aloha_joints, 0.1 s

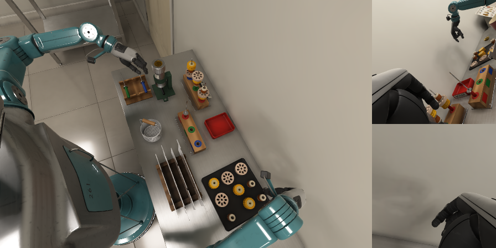R joints 50 26 -8 90 19 -91 41, 625 -340 196, 14 23 -96, 86 -52 0, 37, tips 15 11 124, 15 82 125, 6 44 74. L joints 3 72 3 110 118 -43 -55, 463 319 202, 33 -34 -88, -52 71 -47, 14, tips 15 -26 125, 15 -68 126, 6 -43 74. Torso joints 323. Base. Camera 318 -204 822, 26 32 -91, 84 -53 5
[0.044, 1.260, 0.053, 1.917, 2.062, -0.755, -0.961, 0.15, 0.015, -0.026, 0.125, 0.015, -0.068, 0.126, 0.006, -0.043, 0.074, 0.871, 0.447, -0.145, 1.565, 0.330, -1.590, 0.719, 0.38, 0.015, 0.011, 0.124, 0.015, 0.082, 0.125, 0.006, 0.044, 0.074, 0.323, 0.000, 0.000, 0.000]

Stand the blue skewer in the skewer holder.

[-0.112, 1.285, 0.226, 1.867, 2.147, -0.823, -0.884, 0.15, 0.015, -0.026, 0.125, 0.015, -0.067, 0.126, 0.007, -0.044, 0.074, 0.872, 0.447, -0.146, 1.565, 0.329, -1.590, 0.719, 0.38, 0.015, 0.011, 0.124, 0.015, 0.082, 0.125, 0.006, 0.044, 0.074, 0.323, 0.000, 0.000, 0.000]
